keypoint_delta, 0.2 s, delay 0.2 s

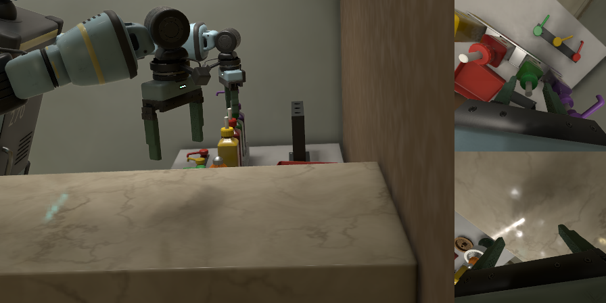R -114 347 1215, 0 100 1, -58 0 -82, 110. L -18 502 2124, 0 100 0, -27 0 96, 54. Base. Camera 705, -2 29 96, 100 7 0

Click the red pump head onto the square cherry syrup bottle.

R500500500 L475452499512500495507501511 B500500500
